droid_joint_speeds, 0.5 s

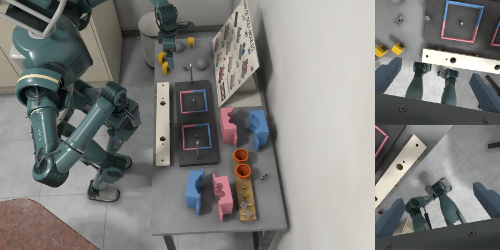R joints 92 74 -68 125 -76 109 -98, 338 -309 264, 1 0 -100, -49 -87 0, 110. L joints 103 20 -89 86 -78 97 -114, 477 54 257, 0 0 -100, 0 -100 0, 110. Torso joints 363. Base. Camera 630 -1015 1378, -6 55 -84, 100 3 -5

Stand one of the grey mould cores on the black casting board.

[0.00, 0.00, 0.00, 0.00, 0.00, 0.00, 0.00, 0.00, 0.00, 0.00, 0.00, 0.00, 0.00, 0.00, 0.00, 0.00, 0.000, 0.146, -0.141, 0.182]
